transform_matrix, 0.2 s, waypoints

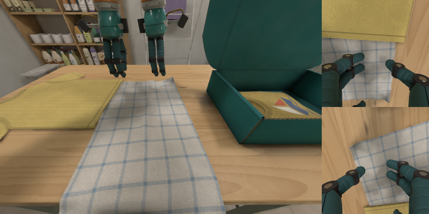R 552 1 79, -1 -11 -99, -99 12 -1, 39, tips 0 -28 145, 12 28 146, -12 28 146. L 550 131 75, -1 0 -100, 100 1 -1, 38, tips 0 28 145, 12 -28 146, -12 -28 146. Base. Head 0 40. Camera 192 0 209, 77 0 -64, 0 -100 0
right matrix: -0.123 -0.992 -0.005 0.552 -0.986 0.123 -0.110 0.001 0.110 -0.008 -0.994 0.079; gripper: 0.039; thumb: 0.000 -0.028 0.145; index: 0.012 0.028 0.146; middle: -0.012 0.028 0.146
left matrix: -0.005 1.000 -0.007 0.550 1.000 0.005 0.005 0.131 0.005 -0.007 -1.000 0.075; gripper: 0.038; thumb: 0.000 0.028 0.145; index: 0.012 -0.028 0.146; middle: -0.012 -0.028 0.146
base: 0.000 0.000 0.000
head: 0.000 0.698

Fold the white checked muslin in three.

right matrix: -0.070 -0.997 -0.018 0.577 -0.995 0.071 -0.076 0.001 0.077 0.012 -0.997 0.069; gripper: 0.040; thumb: 0.000 -0.029 0.146; index: 0.012 0.028 0.147; middle: -0.012 0.028 0.147
left matrix: 0.003 1.000 0.003 0.570 1.000 -0.003 0.005 0.131 0.005 0.003 -1.000 0.065; gripper: 0.040; thumb: 0.000 0.029 0.146; middle: -0.012 -0.028 0.147
